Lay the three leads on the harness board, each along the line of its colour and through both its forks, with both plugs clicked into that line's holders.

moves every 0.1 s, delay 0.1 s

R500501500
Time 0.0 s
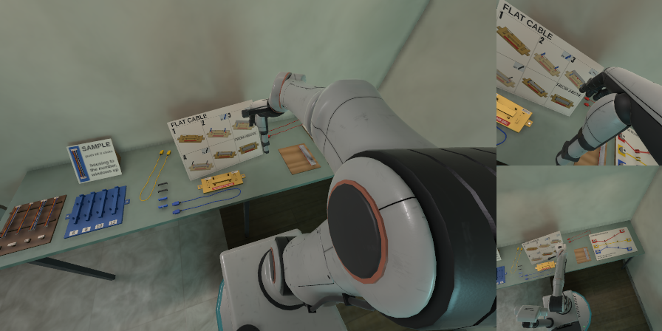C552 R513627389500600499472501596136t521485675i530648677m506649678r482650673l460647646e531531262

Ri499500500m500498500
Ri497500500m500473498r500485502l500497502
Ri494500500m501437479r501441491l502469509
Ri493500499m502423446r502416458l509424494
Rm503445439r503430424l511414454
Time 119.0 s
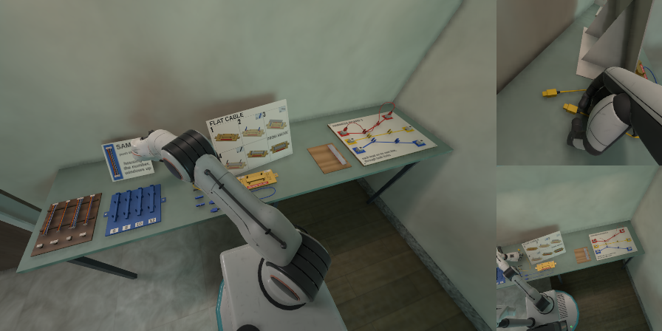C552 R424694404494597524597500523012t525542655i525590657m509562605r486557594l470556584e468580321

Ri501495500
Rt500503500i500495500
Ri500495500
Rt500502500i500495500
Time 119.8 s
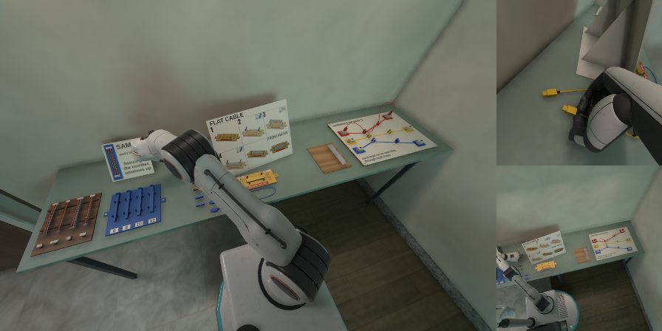C552 R424694404494597524597500523000t524551654i526579657m509561605r486557594l470555584e468580321

Rt500502499i500497498r500501499
Rt501506497i501493496m500501497r500501496l500501497
Rt501509495i502489494m500500495r500500496l501500496
Rt501510495i502489494r500500496l501501496
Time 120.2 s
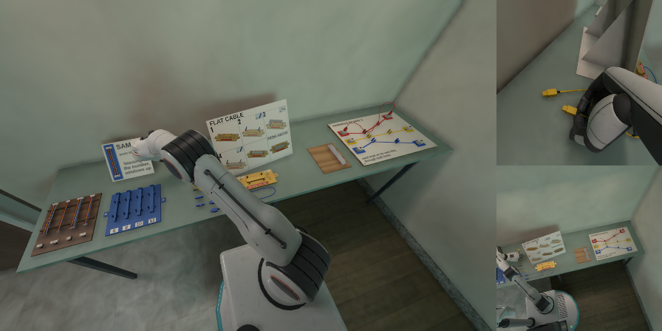C552 R424694404494597524597500523000t524551654i526579657m509562604r486557593l470556584e468580321

Rt501511495i502488494m500500495r500500496l501501496
Rm500500496r500500496
Rm500500496r500501496l500501497
Rm500500496r500501496l500501497
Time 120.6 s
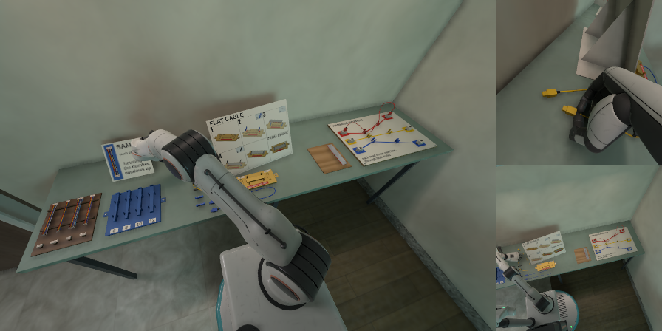C552 R424694404494597524597500523000t524551654i526579657m509562597r486557587l470557578e468580321

Rm500500496r500501496l500501497
R501498498m500500496r500501496l500501497
R500492497500501500500m500501496l500501497
R494487493t502509496i502490495r499501497
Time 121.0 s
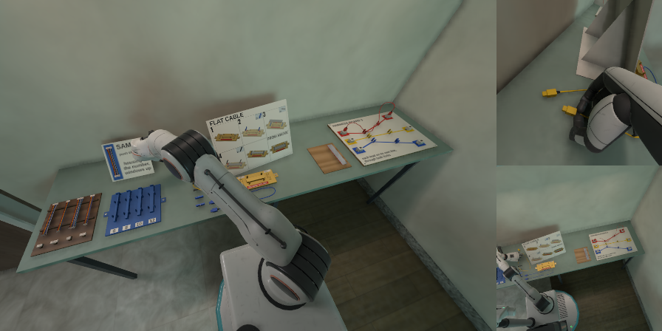C552 R424693404494597524597500523000t524551654i526579657m509562592r486558582l469559574e468579321

R487486487t502506497i502493496m500502498r499502498l500501498
R479488480t501505498i501494497m500501498
R473490476r500502499
R469493473500499500500i501494496
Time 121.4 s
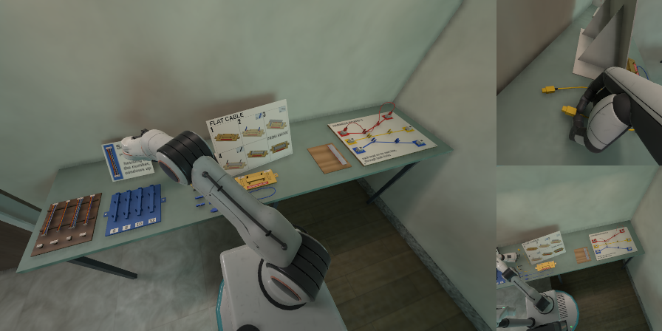C552 R418688399494597524597500522000t524551655i526579658m509564589r486560580l469560572e466578318

R469494473
R472495475t501507497i501493496
R478496480t501506498i501494497
R487498487t501507497i501493496
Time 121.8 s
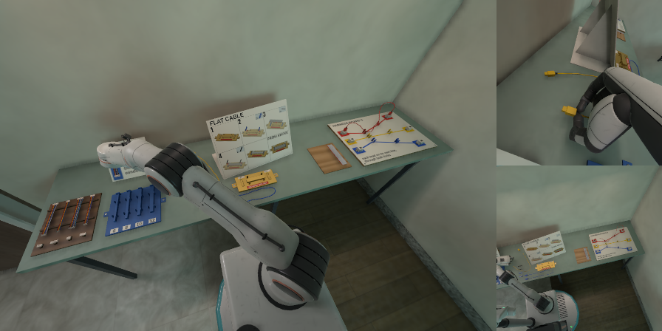C552 R403685386495597524597500523000t524551655i526579657m509564588r486561579l469560572e459584311

Rt502508496i502492495
Rt502509496i502490495
Rt501505498i501494497
hold
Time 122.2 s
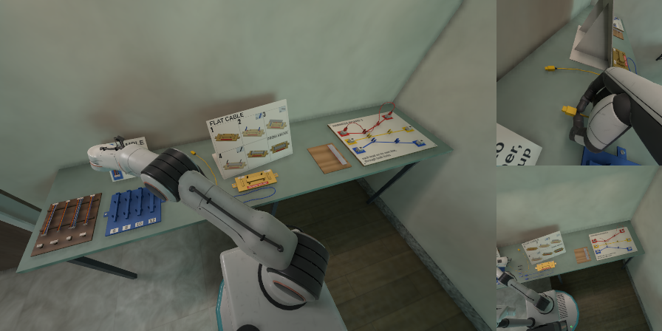C552 R400685384494597524597500523000t524551655i526579657m509564588r486561579l469560572e458584311

R503496497
R505489493500499500500
R508478488500498500500
R511468484501496499500
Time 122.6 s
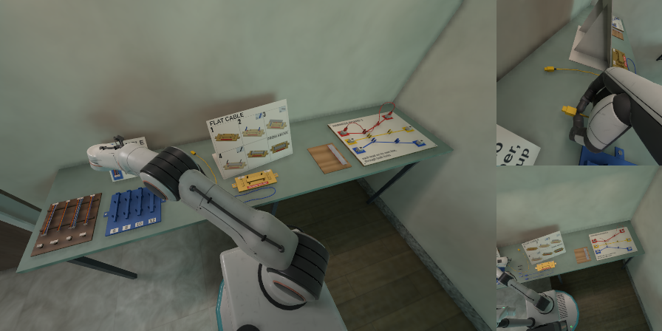C552 R401683383494597524597500524000t524551655i526579657m509564588r486561579l469560572e459581310

R515460480502493498500t501507497i501493496m500500501
R519455476503491498500t502508496i502492495
R524452474504490498500t502509496i502490495
R529452473504490498500t502510496i502489494
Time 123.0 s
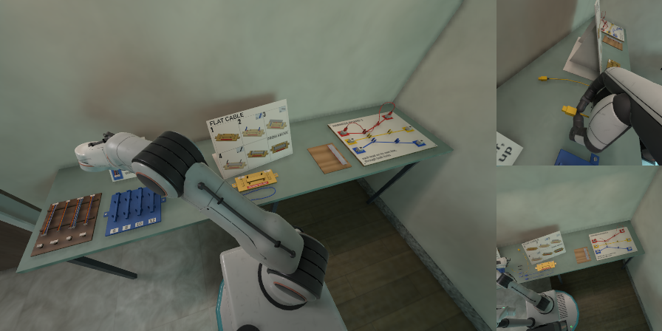C552 R406666375492596526594498534000t524551655i526579657m509564589r486561579l469560572e468562302

R533454474504491498500t501511495i502488493
R535455476504491499500
R536456480504492501500
R539455485505493502500t502511495
